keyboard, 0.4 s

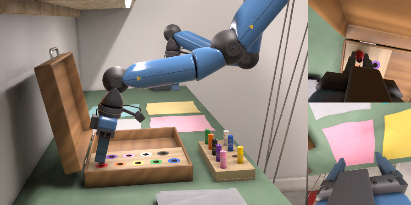R 74 288 1592, 0 100 0, -8 0 100, 94. L -168 376 1005, -26 97 -2, -7 0 100, 25. Base. Camera 449, -1 22 98, 100 4 0

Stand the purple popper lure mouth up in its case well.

L> r2 z10
